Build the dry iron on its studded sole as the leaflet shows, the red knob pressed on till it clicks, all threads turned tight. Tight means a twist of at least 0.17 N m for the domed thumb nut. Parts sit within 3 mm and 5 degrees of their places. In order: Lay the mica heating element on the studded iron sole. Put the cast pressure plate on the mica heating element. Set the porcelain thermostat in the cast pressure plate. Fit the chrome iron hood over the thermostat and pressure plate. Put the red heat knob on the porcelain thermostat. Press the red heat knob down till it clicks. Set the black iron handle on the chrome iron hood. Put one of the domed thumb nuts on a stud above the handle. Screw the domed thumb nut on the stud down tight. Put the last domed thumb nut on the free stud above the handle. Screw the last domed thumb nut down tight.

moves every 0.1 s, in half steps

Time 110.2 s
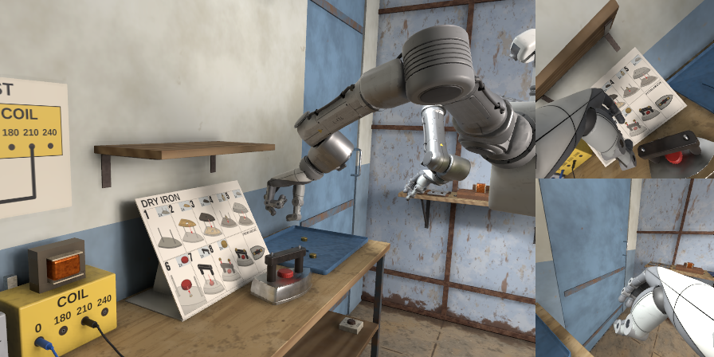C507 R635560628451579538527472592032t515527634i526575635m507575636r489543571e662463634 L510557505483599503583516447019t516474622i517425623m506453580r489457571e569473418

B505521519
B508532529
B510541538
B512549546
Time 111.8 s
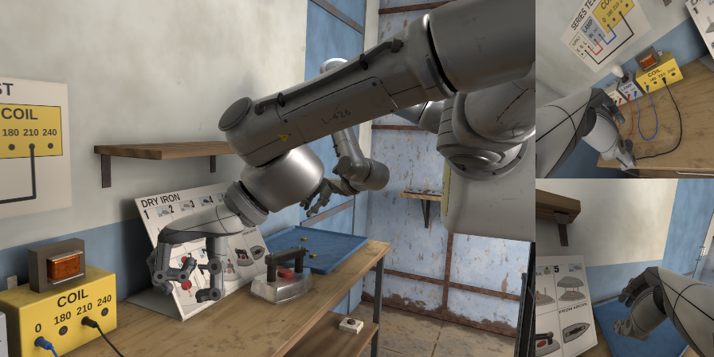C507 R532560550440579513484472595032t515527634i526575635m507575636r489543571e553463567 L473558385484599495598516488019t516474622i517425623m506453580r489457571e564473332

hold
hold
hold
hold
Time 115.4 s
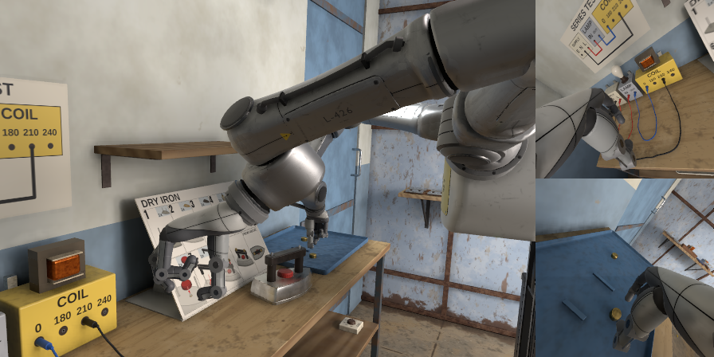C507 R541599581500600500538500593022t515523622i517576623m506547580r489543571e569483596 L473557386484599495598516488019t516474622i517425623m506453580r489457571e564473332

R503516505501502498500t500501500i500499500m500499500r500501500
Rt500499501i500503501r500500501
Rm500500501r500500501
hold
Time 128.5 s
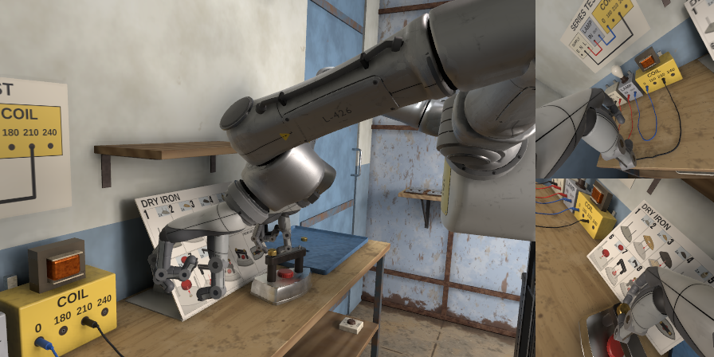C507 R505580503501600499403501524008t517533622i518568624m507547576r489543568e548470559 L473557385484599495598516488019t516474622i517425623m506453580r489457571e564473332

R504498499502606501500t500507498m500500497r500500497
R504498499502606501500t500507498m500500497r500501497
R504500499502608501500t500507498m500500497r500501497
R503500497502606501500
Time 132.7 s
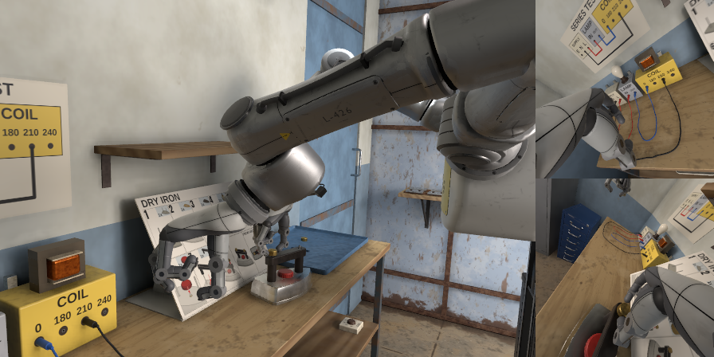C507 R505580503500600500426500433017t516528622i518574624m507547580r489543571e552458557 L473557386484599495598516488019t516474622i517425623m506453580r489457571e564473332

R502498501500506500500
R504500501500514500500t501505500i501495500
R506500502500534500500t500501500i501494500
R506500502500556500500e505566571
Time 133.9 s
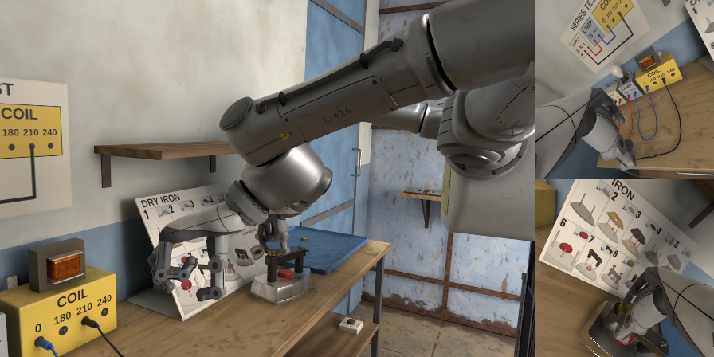C507 R506580503500600499432501573008t517533622i518568624m507547573r489544565e544482554 L473557385484599495598516488019t516474622i517425623m506453580r489457571e564473332

R503498499502606501500
R503496499502606501500t501509497m500500497r500501497
R503496499502606501500t501509498m500500497r500501497
R503498499501602498500t501509498m500501497e492540460
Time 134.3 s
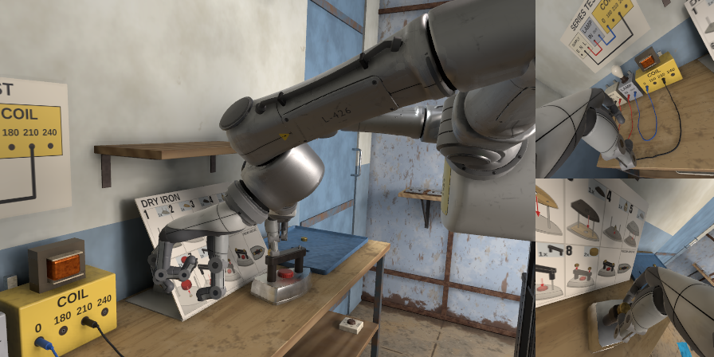C507 R506580503500600500503500600008t517533622i518568624m507547570r489545562e540492544 L473557386484599495598516488019t516474622i517425623m506453580r489457571e564473332

R503498499500582500500t500508497r500501499
R502496501500558500500t500508497m500502499r500501499e497516482
R504496501500530500500t500508497
Rt500508498
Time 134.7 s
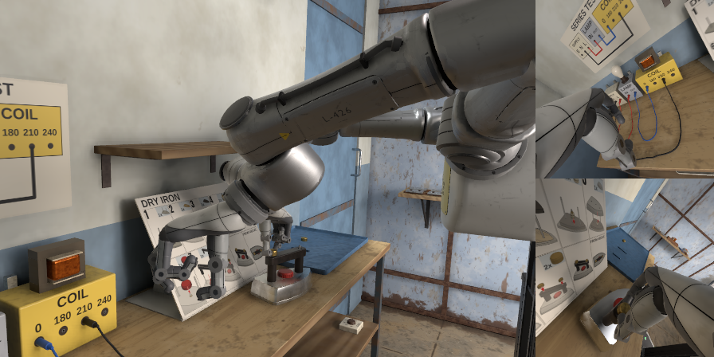C507 R505580503500600500546500589009t517533622i518568624m507549568r489546560e540496541 L473557386484599495598516488019t516474622i517425623m506453580r489457571e564473332

Rt500508498
Rt500509498
Rt500506498i501492497
R503496499500488500500t500502499i500497499
R503496499500474500500t500499500i500501500
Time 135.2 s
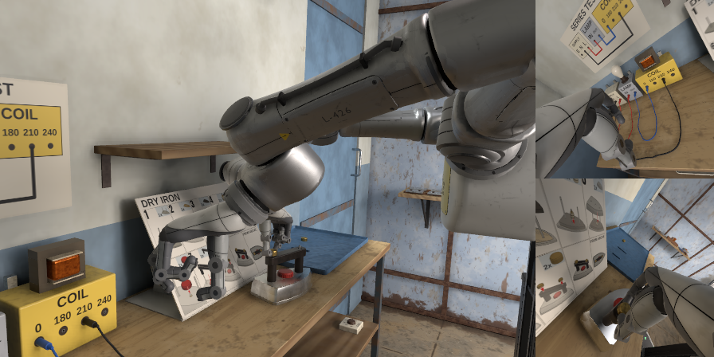C507 R505580503501600500544500590010t517533622i518569625m507549568r489546560e540495541 L473557386484599495598516488019t516474622i517425623m506453580r489457571e564473332

R503492499499456502500
R503490499499440502500t500499500
R504492501500420500500t500499500i500500499
R504496501500406500500t499497500i500501499
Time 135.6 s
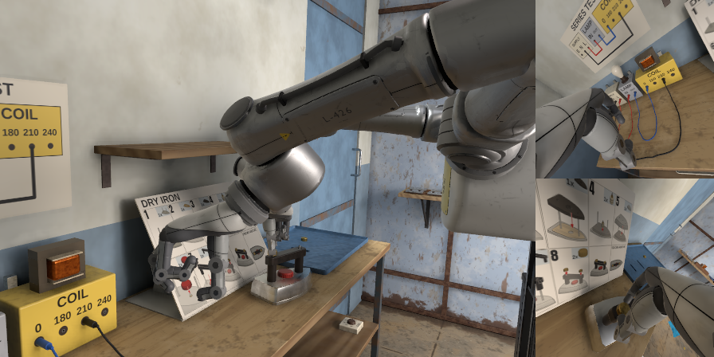C507 R506579503500600500503500600012t517532622i518572625m507549568r489546560e540488543 L473557385484599495598516488019t516474622i517425623m506453580r489457571e564473332

R504498501500398500500t499495500i500504499m500499504r500499503
R504498501500398500500t500496500i500504499m500498507r500498506
R503496503500398500500i500502499m500498508r500498508
R503496503500398500500i500499500m500500506r500498507
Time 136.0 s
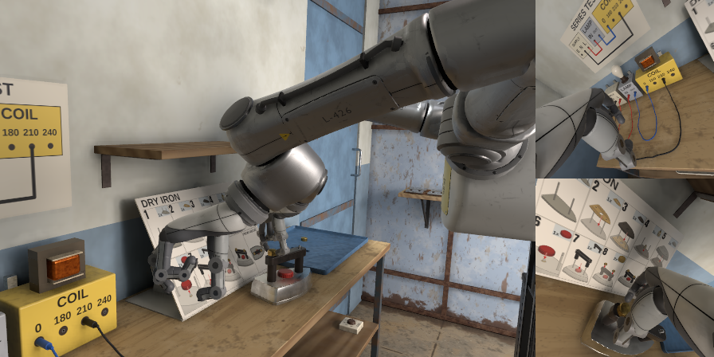C507 R506579503501600500433500575018t516527622i517575624m507547574r489544566e543478550 L473557385484599495598516488019t516474622i517425623m506453580r489457571e564473332

R503498503499398502500m500500505r500499505
R503498503497398501500
R503498503498398499500m500500502
R501496503498398499500m500500501e532470556
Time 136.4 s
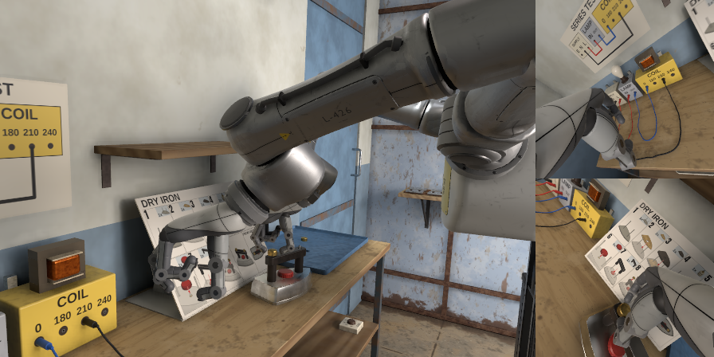C507 R506579503501600501400500508017t516527622i518574624m507547579r489543571e549471564 L473557386484599495598516488019t516474622i517425623m506453580r489457571e564473332

R501498504498398499500
R499500502498402499500e514446488
R497502501496422501500
R496502501496444501500
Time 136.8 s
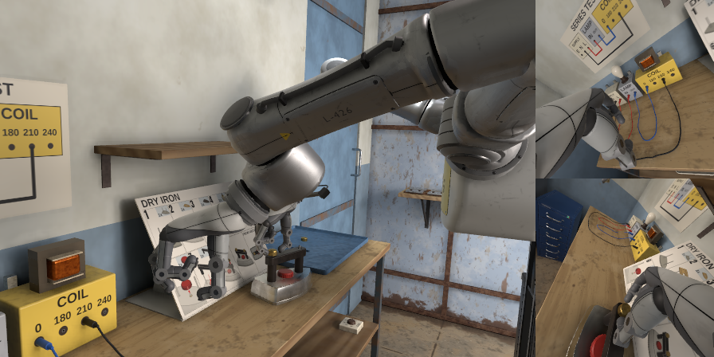C507 R506580503500600501418501443017t516527622i518574624m507547580r489543571e553461564 L473557386484599495598516488019t516474622i517425623m506453580r489457571e564473332

R497500501498472499500
R499498502500492500500
hold
hold
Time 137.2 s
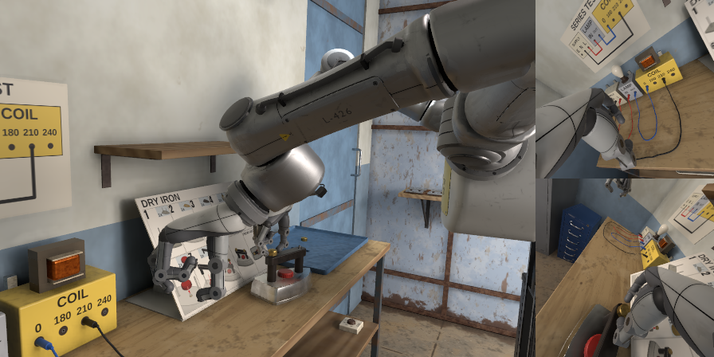C507 R505580503500600500426500433017t516527622i518574624m507547580r489543571e552458558 L473557385484599495598516488019t516474622i517425623m506453580r489457571e564473332

hold
R502500501t500502500i500498500
R502500501500504500500t501505500i501495500
R503498503500506500500t501505500i501495500
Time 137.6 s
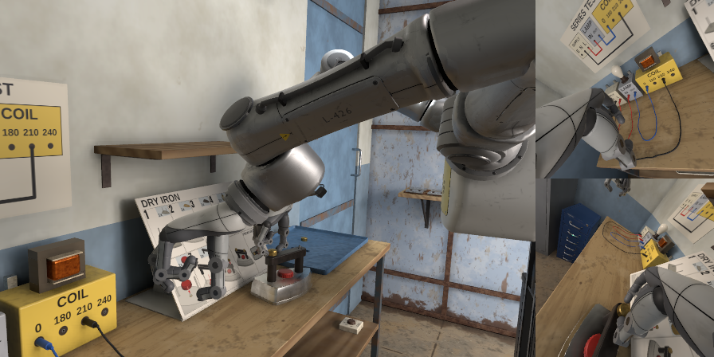C507 R505580503500600500425500434014t516529622i518572624m507547580r489543571e552458558 L473557385484599495598516488019t516474622i517425623m506453580r489457571e564473332

R505498504500514500500t501505500i501495500
R506500502500534500500t500499500i500495500
R506500500500556500500t500503499i500497499e505568571
R506500502500580500500t501506498i501495497m500500498r500500498e496572545
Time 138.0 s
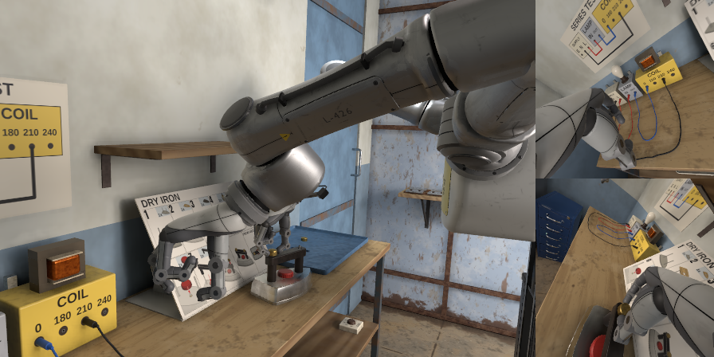C507 R506580503501600500412501453011t516531623i518569625m507547580r489543571e553466569 L473557385484599495598516488019t516474622i517425623m506453580r489457571e564473332

R504498501499598502500t501510497i501491495m500500496r500500497
R504498499501606503500t500508498r500500497e468546461
R504498499501606503500t500508498i501491497m500500497r500500497
R503496499502606501500t500508498m500500497r500500497
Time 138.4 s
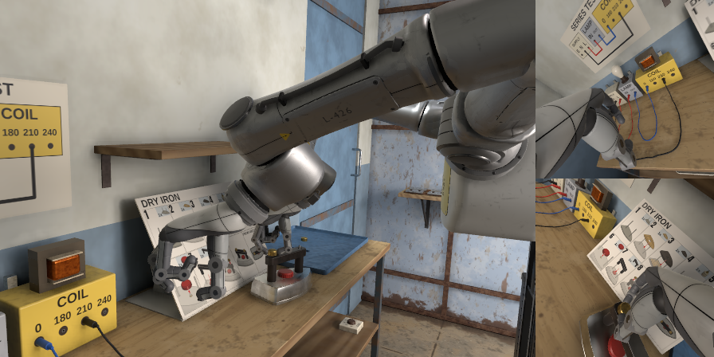C507 R506581503500600499403501524008t517533622i518568623m507547576r489543567e548477565 L473557385484599495598516488019t516474622i517425623m506453580r489457571e564473332

R503496499502606501500t500508498m500500497r500500497
R504496499502606501500t500508497m500500497r500501497
R503498499502606501500t500508497m500500497r500501497
R503498499502606501500t500508497m500500497r500501497
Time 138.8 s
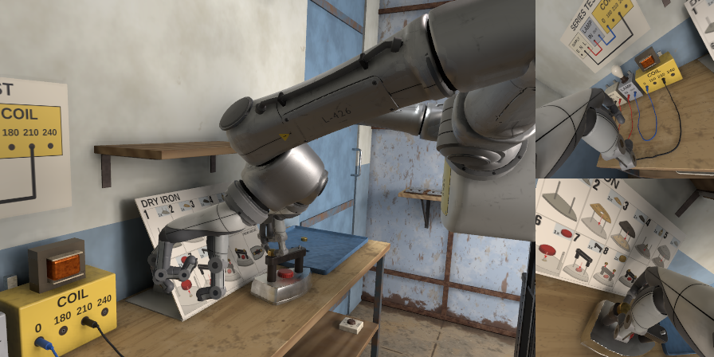C507 R506581503500600499448501585008t517533622i518568624m507547572r489544563e542485552 L473557386484599495598516488019t516474622i517425623m506453580r489457571e564473332

R503496499502606501500t500508498m500500497
R503496499500606500500t500508498m500501498r500501498
R503498499500600500500t500508498m500501498e492534460
R504498501500580500500t500508498m500501499r500502499
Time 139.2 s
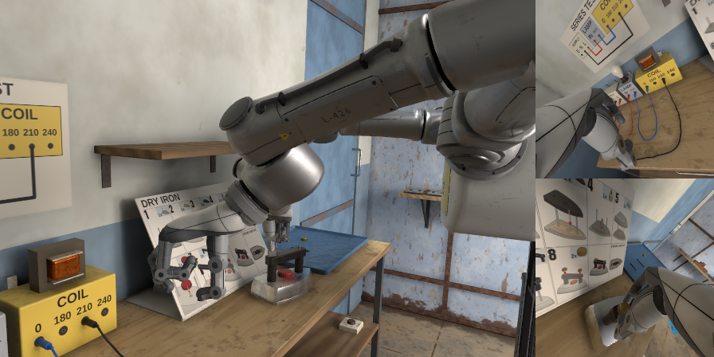C507 R506581503500600500522500598009t517533622i518569624m507548569r489545561e540495543 L473557386484599495598516488019t516474622i517425623m506453580r489457571e564473332

R504496501500556500500t500508498m500501499e498516480 Le493496502
R504496501500530500500t500508498
Rt500508498i502491496
Rt500508498
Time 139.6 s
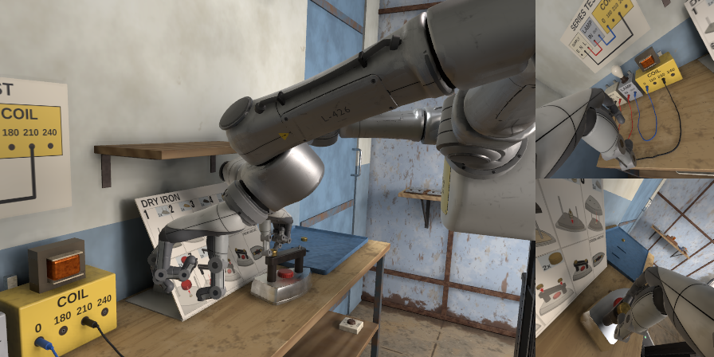C507 R506580503500600500547500588009t517533622i518568624m507549568r489547560e540497542 L473557386484599495598516488019t516474622i517425623m506453580r489457571e564472332

Rt500508497
R502496501500498500500t500506498i501493497
R502496501500488500500t500502499i500498499
R503496499500476500500t500499500i499500500
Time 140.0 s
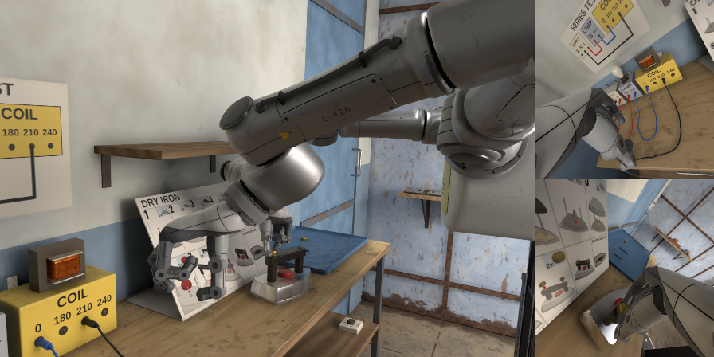C507 R505580503500600500541500591010t517533622i518570624m507549568r489547560e540496541 L473557386484599495598516488019t516474622i517425623m506453580r489457571e564472332

R504492499500456500500i500501500
R504490499500440500500t500499500
R502492501500424500500t500499500i501500499
R502496501500412500500t499497500i500501499
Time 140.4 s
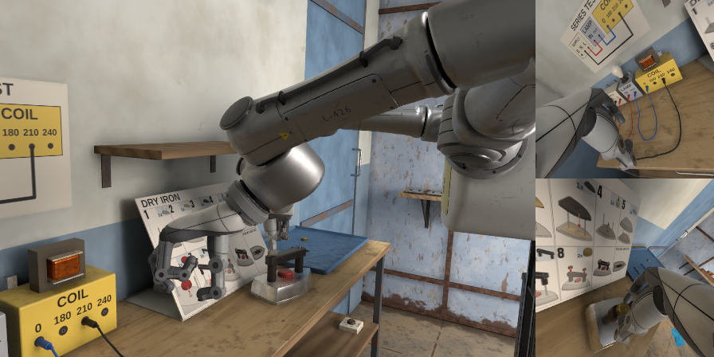C507 R505579503501600500495500600013t517531622i518572624m507549568r489547560e540490543 L473557385484599495598516488019t516474622i517425623m506453580r489457571e564472332

R504498501499406502500t499495500i499503499m500499504r500499503
R504498501499404502500t499496500i499503499m500498507r500499505
R503498503500406500500m500498508r500499506
R503496503500406500500m500500507r500499506
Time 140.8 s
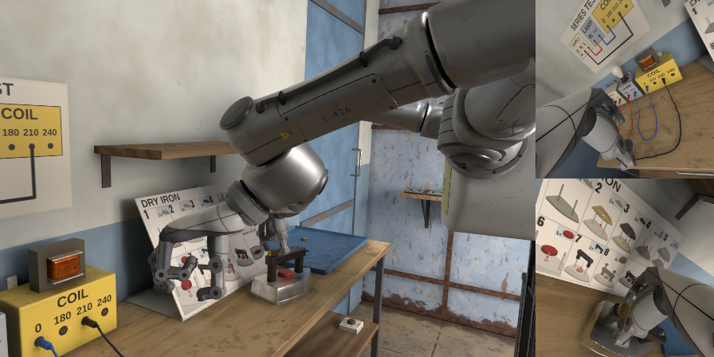C507 R506579503501600500432500573017t516527622i517575623m507547575r489545566e543480550 L473557385484599495598516488019t516474622i517425623m506453580r489457571e564472332

R503498503500406500500i500499500m500500505r500499505
R503498503499406502500r500498504
R503498503497406501500m500500502
R501498503498410499500
